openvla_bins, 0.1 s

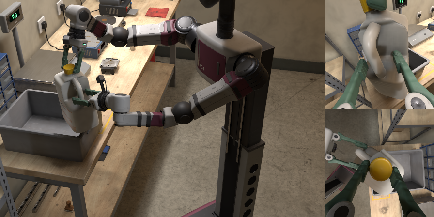R -363 -162 1765, -22 95 23, -85 -30 43, 45. L -319 -47 1775, -79 -12 61, 58 -49 65, 58. Camera 1340, -1 -81 -59

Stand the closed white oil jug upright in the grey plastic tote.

128 128 128 128 128 128 94 138 129 120 128 128 128 148
